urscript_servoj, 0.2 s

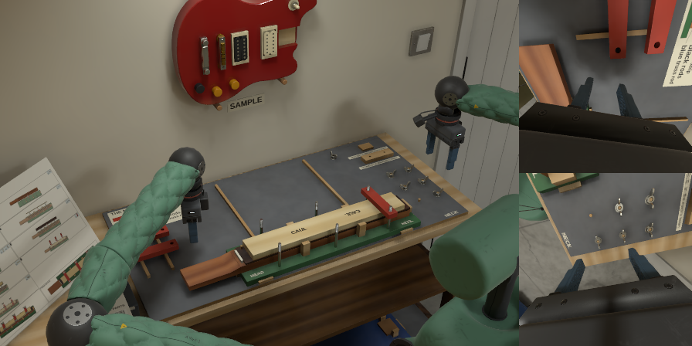R joints 120 67 -105 112 -75 97 -45, 675 -404 132, 0 0 -100, 100 0 0, 80. L joints 106 57 -96 106 100 -94 121, 749 327 76, 0 0 -100, 96 -30 0, 44. Torso joints 485. Base. Camera -478 721 1150, 74 -35 -57, -44 -90 -1
servoj([2.0994, 1.1639, -1.8348, 1.9528, -1.3026, 1.6963, -0.7893]) # right
rq_move(70) # right
servoj([1.8559, 0.9953, -1.6803, 1.8438, 1.7526, -1.6484, 2.1177]) # left
rq_move(153) # left
set_torso([0.485])
set_base([0.000, 0.000, 0.0000])

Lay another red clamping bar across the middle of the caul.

servoj([1.8483, 1.0502, -1.6832, 1.7885, 1.7248, -1.6574, 2.1651]) # left
set_base([0.000, 0.000, 0.0001])
